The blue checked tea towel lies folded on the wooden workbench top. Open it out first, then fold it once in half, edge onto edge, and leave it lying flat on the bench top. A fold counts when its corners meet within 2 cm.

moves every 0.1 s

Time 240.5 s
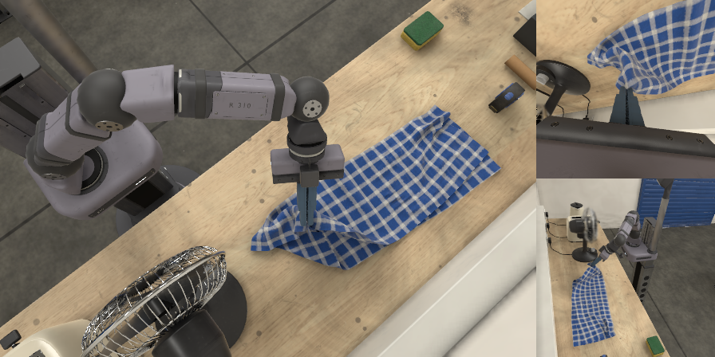C575 R516698278504581442600500507003e437632316

R494494500
hold
R500500500
hold
hold
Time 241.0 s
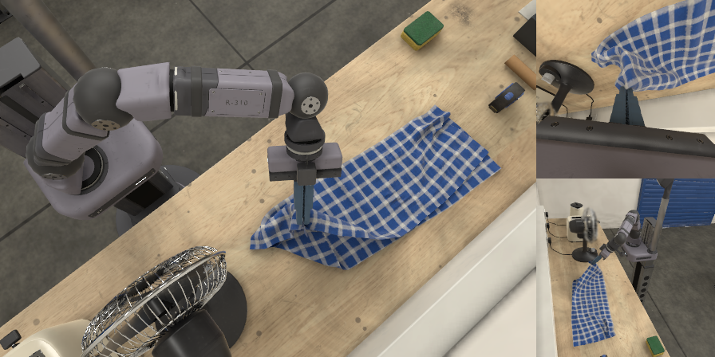C575 R515696279503581442600501506003e436631316

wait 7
R492493501499502500500
R483485502499504499500
R473477504499506499500
R465474504499508500500
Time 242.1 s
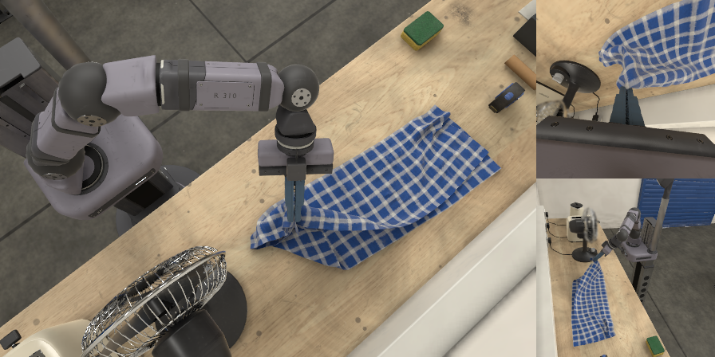C575 R510692279502581441600500502003e431627317

R460476505499509501500
R458481505499510501500
R456489505499511501500
R455499505499511501500
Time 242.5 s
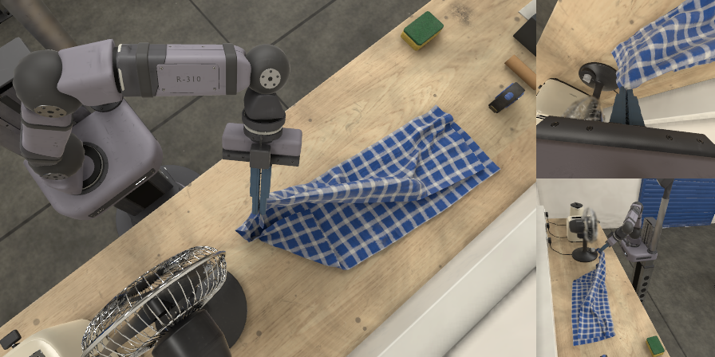C575 R490682282492579440599499487003e420620317

R456508506499511501500
R456515506499511501500
R459521505499510501500
R462525504499509501500
